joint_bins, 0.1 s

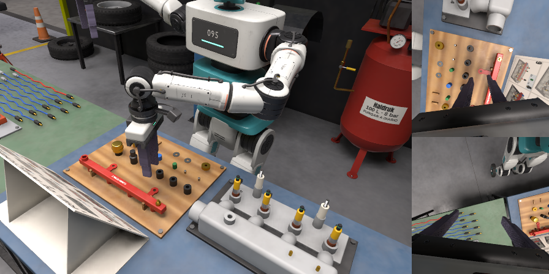R joints 164 74 -134 97 -69 115 -145, 350 -460 308, 0 0 -100, 26 97 0, 128. L joints 85 24 -79 74 84 -98 -12, 547 134 100, -1 0 -100, 88 48 -1, 40. Torso joints 387. Base. Camera 897 636 651, -61 -53 -60, -67 74 4

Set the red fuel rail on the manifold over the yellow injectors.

128 128 128 128 128 128 128 255 129 115 127 109 126 131 109 80 128 128 128 128
